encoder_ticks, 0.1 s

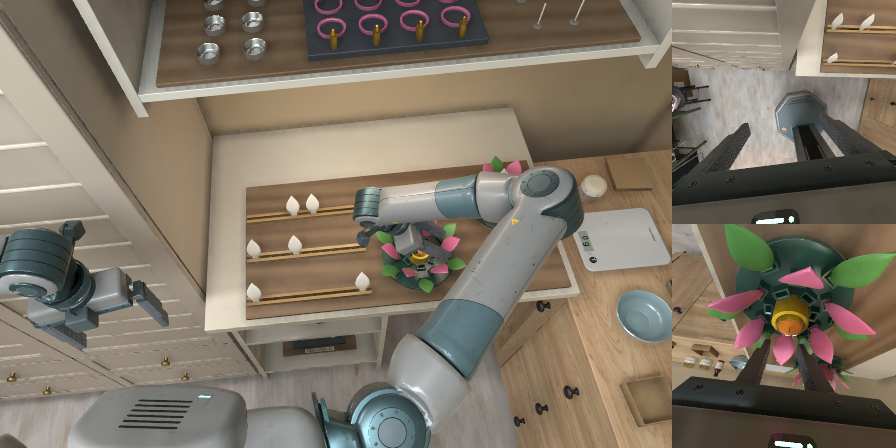R joints 109 58 -134 121 -109 101 -18, 460 -519 73, -12 -66 -74, 99 -16 -1, 49. L joints 117 37 -78 137 -54 93 -77, 344 139 322, 0 0 -100, 0 -100 0, 128. Torso joints 718. Base. Camera -17 -174 1120, 50 -10 -86, -26 -97 -4
3284,2702,527,3420,811,3200,1841,49,3385,2471,1163,3601,1432,3105,1169,128,718,0,0,2048

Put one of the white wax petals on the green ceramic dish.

3318,2697,577,3428,909,3207,1825,49,3385,2471,1163,3602,1432,3105,1169,128,718,0,0,2048
